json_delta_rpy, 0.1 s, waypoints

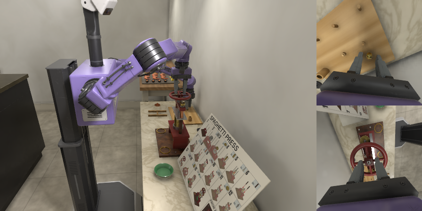R 463 -44 318, 0 0 -100, -100 2 0, 34. L 629 355 39, 0 0 -100, 66 75 0, 38. Base. Camera 229 -991 673, 12 90 -41, 99 -12 1

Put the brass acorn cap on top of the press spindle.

{"right": {"position": {"x": -15.5, "y": -26.4, "z": 22.1}, "rotation": {"roll": -1.4, "pitch": -1.7, "yaw": -7.6}}, "left": {"position": {"x": 0.4, "y": -0.2, "z": -13.0}, "rotation": {"roll": 0.0, "pitch": -0.1, "yaw": 0.0}}, "base": {"forward": 0.0, "left": 0.0, "turn_left": 0.1}}
